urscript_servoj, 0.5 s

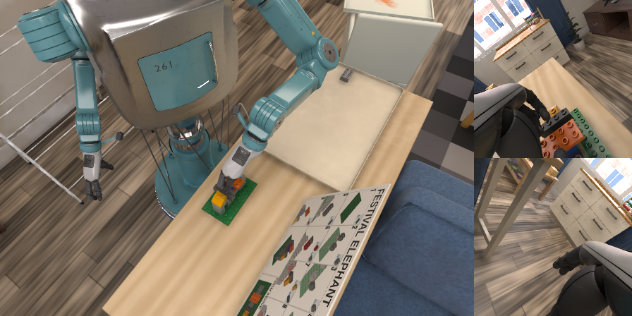R joints -56 -12 19 118 -8 -22 31, 90 -347 695, 0 0 -100, 77 -64 0, 96, tips 15 -12 123, 21 106 124, 4 106 125. L joints 48 28 -64 111 54 -64 8, 385 -2 880, -13 -8 -99, -46 89 -1, 29, tips 16 -17 107, 17 -78 107, 6 -43 71. Torso joints 331. Base. Camera 754 -171 1658, -46 24 -86, 50 87 -3
servoj([-0.9729, -0.2079, 0.3292, 2.0584, -0.1446, -0.3823, 0.5388]) # right
rq_move(0) # right
set_thumb([0.015, -0.012, 0.123]) # right
set_index([0.021, 0.106, 0.124]) # right
set_middle([0.004, 0.106, 0.125]) # right
servoj([0.8328, 0.4939, -1.1190, 1.9317, 0.9431, -1.1100, 0.1320]) # left
rq_move(178) # left
set_thumb([0.016, -0.017, 0.107]) # left
set_index([0.017, -0.078, 0.107]) # left
set_middle([0.006, -0.043, 0.071]) # left
set_torso([0.331])
set_base([0.000, 0.000, 0.0000])

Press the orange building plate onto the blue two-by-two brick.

servoj([0.9478, 0.5183, -1.0818, 2.2008, 0.8897, -1.3463, 0.3113]) # left
rq_move(177) # left
set_thumb([0.015, -0.015, 0.107]) # left
set_middle([0.006, -0.043, 0.074]) # left
